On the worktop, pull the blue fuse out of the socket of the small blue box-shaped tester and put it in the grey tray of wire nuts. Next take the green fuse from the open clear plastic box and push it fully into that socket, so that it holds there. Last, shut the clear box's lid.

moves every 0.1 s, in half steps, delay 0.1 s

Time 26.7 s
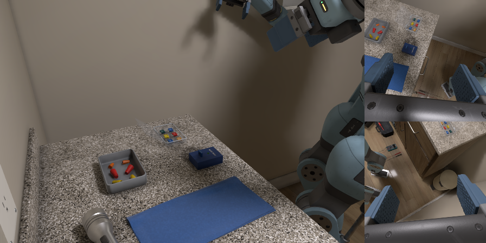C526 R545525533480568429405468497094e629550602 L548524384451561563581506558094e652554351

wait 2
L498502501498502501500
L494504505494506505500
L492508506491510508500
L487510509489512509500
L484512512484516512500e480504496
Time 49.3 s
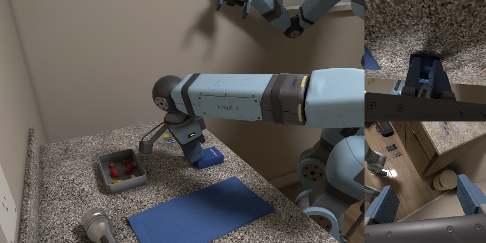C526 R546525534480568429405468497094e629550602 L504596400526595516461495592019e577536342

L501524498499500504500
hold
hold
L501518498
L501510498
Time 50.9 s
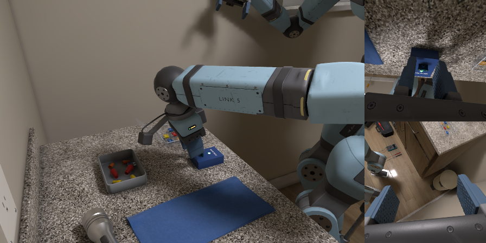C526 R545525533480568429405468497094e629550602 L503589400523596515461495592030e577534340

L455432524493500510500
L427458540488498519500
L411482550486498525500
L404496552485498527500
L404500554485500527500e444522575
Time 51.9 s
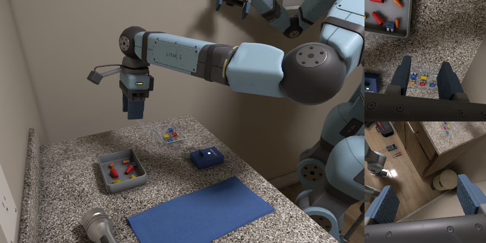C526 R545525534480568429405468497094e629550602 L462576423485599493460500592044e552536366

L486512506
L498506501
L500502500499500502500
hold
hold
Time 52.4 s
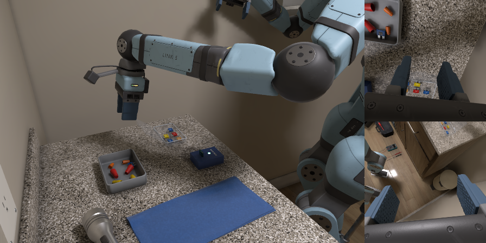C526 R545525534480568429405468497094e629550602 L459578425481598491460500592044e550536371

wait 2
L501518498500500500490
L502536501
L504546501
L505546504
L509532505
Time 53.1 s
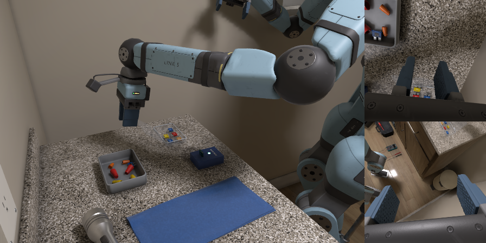C526 R545525533480568429405468497094e629550602 L460585425481598491460500592034e551538371

L513516506
hold
hold
L500500500
L500500500500500500486
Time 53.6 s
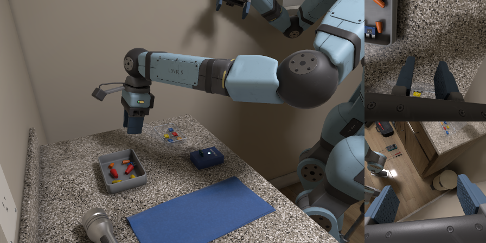C526 R545525533480568429405468497094e629550602 L462589426481598491460500592034e552540372

hold
hold
hold
hold
hold
L502496501498500506500
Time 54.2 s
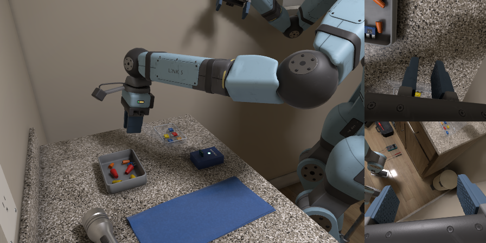C526 R545525533480568429405468497094e629550602 L462589426481598491460500592024e552540372

L504492501496500513500
L507486504492500520500
L509482505488500526500
L511480504487500529500
L513480504486500531500
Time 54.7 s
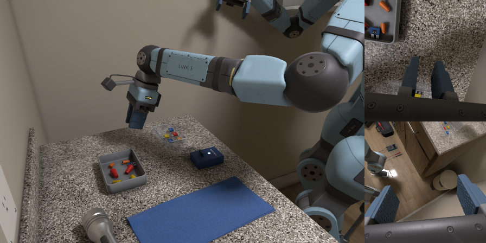C526 R545525534480568429405468497094e629550602 L464586426464592484460500592024e555540368

L515482507486500531500
L515482507486500531500
L517484507486500531500
L518486510486500531500
L518486510486500531500
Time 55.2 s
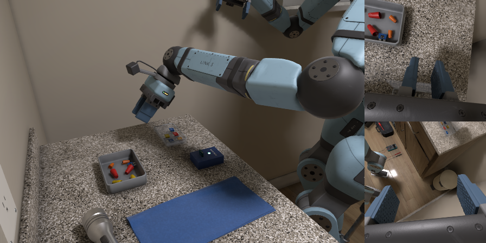C526 R545525533480568429405468497094e629550602 L468581428439574474460500592024e559541363

L519488508484500531500
L519490508486500531500
L520492508486500531500
L520492510486500531500
L518494510487500528500
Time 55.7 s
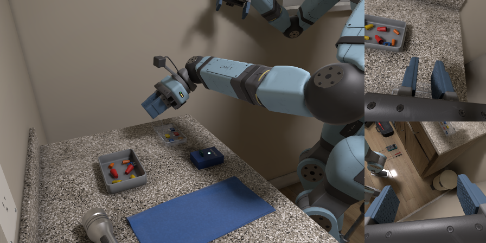C526 R545525533480568429405468497094e629550602 L473578431420549465461500592024e562543362

L515496507492500520500
L510498503493500515510
L504500501
hold
hold
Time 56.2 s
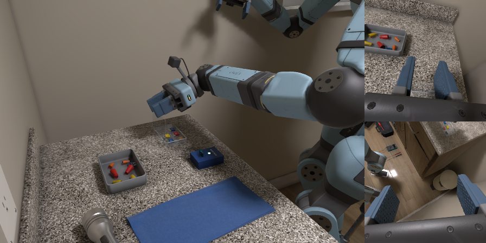C526 R545525533480568429405468497094e629550602 L476577432414534463461500592034e564545363

L500500500
L506502502504500495500
L509504505506500487500
L515508507508500480500
L519512508510500476500
L519516508512500474500
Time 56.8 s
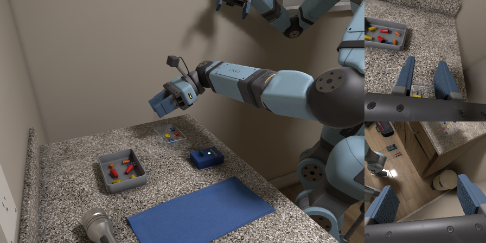C526 R545525533480568429405468497094e629550602 L478578433417543464461500592034e564545362

L519516508513500472500
L519518508513500472500
L519522508512500474500
L524530511508500480500
L526536512504500487500
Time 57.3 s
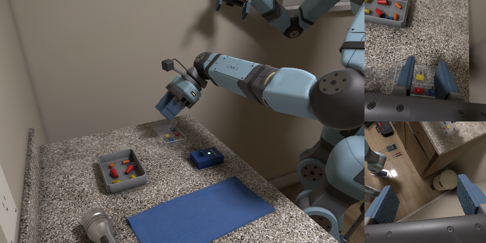C526 R545525533480568429405468497094e629550602 L483583435431566471460500592034e565546362

L522540509
L515542507
L507534504
L503526503
L502522501
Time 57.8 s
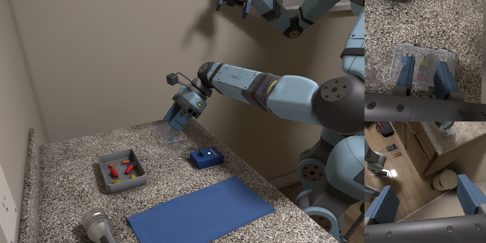C526 R545525533480568429405468497094e629550602 L488593437435570472461500592034e568549364

L501526498
hold
hold
L499526496
hold
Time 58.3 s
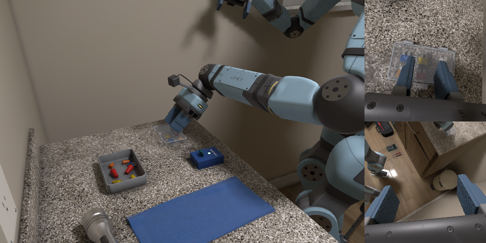C526 R546524534480568429405468497094e629550602 L488594438434570472460500592034e568549365

L499522496
L497508495501500496500
L499488496501500496540
L504456499501500498540
L513424506500500500540e496488493
